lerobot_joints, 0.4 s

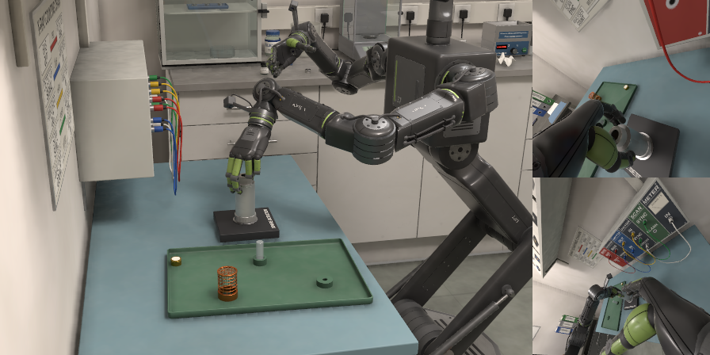R joints -4 65 33 133 114 -53 81, 355 -203 1145, -1 100 -6, 96 -1 -27, 96, tips 15 -12 123, 21 106 124, 4 106 125, -13 107 122, -28 104 102. L joints 77 19 -72 82 37 -108 94, 590 129 917, 1 1 -100, -70 -71 -1, 50, tips 15 -14 124, 24 -79 126, 6 -79 126, -10 -40 66, -21 -39 60. Torso joints 363. Base. Camera 987 1615 1519, -27 -89 -36, -96 29 0
{"right_j1.pos": -4.2, "right_j2.pos": 64.8, "right_j3.pos": 33.4, "right_j4.pos": 133.2, "right_j5.pos": 113.7, "right_j6.pos": -53.3, "right_j7.pos": 81.0, "right_grip.pos": 100, "right_thumb_x.pos": 14.9, "right_thumb_y.pos": -12.0, "right_thumb_z.pos": 123.1, "right_index_x.pos": 21.1, "right_index_y.pos": 105.6, "right_index_z.pos": 124.2, "right_middle_x.pos": 3.9, "right_middle_y.pos": 106.3, "right_middle_z.pos": 125.3, "right_ring_x.pos": -12.6, "right_ring_y.pos": 106.7, "right_ring_z.pos": 121.6, "right_little_x.pos": -28.2, "right_little_y.pos": 104.4, "right_little_z.pos": 102.2, "left_j1.pos": 76.8, "left_j2.pos": 18.7, "left_j3.pos": -71.5, "left_j4.pos": 81.7, "left_j5.pos": 36.7, "left_j6.pos": -108.4, "left_j7.pos": 94.4, "left_grip.pos": 52, "left_thumb_x.pos": 15.3, "left_thumb_y.pos": -14.3, "left_thumb_z.pos": 124.5, "left_index_x.pos": 23.7, "left_index_y.pos": -79.0, "left_index_z.pos": 125.7, "left_middle_x.pos": 6.4, "left_middle_y.pos": -79.1, "left_middle_z.pos": 125.6, "left_ring_x.pos": -9.8, "left_ring_y.pos": -39.9, "left_ring_z.pos": 65.6, "left_little_x.pos": -21.0, "left_little_y.pos": -39.3, "left_little_z.pos": 59.6, "t1.pos": 362.6, "forward.pos": 0.0, "left.pos": 0.0, "turn_left.pos": 0.0}

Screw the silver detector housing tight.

{"right_j1.pos": -4.2, "right_j2.pos": 64.8, "right_j3.pos": 33.4, "right_j4.pos": 133.2, "right_j5.pos": 113.7, "right_j6.pos": -53.3, "right_j7.pos": 81.0, "right_grip.pos": 100, "right_thumb_x.pos": 14.9, "right_thumb_y.pos": -12.0, "right_thumb_z.pos": 123.1, "right_index_x.pos": 21.1, "right_index_y.pos": 105.6, "right_index_z.pos": 124.2, "right_middle_x.pos": 3.9, "right_middle_y.pos": 106.3, "right_middle_z.pos": 125.3, "right_ring_x.pos": -12.6, "right_ring_y.pos": 106.7, "right_ring_z.pos": 121.6, "right_little_x.pos": -28.2, "right_little_y.pos": 104.3, "right_little_z.pos": 102.2, "left_j1.pos": 76.7, "left_j2.pos": 19.4, "left_j3.pos": -71.4, "left_j4.pos": 82.6, "left_j5.pos": 37.0, "left_j6.pos": -107.4, "left_j7.pos": 92.9, "left_grip.pos": 28, "left_thumb_x.pos": 15.3, "left_thumb_y.pos": -19.4, "left_thumb_z.pos": 124.5, "left_index_x.pos": 23.7, "left_index_y.pos": -70.6, "left_index_z.pos": 125.8, "left_middle_x.pos": 6.4, "left_middle_y.pos": -70.5, "left_middle_z.pos": 125.6, "left_ring_x.pos": -9.9, "left_ring_y.pos": -39.9, "left_ring_z.pos": 65.7, "left_little_x.pos": -21.1, "left_little_y.pos": -39.3, "left_little_z.pos": 59.4, "t1.pos": 362.6, "forward.pos": 0.1, "left.pos": -0.1, "turn_left.pos": 0.0}
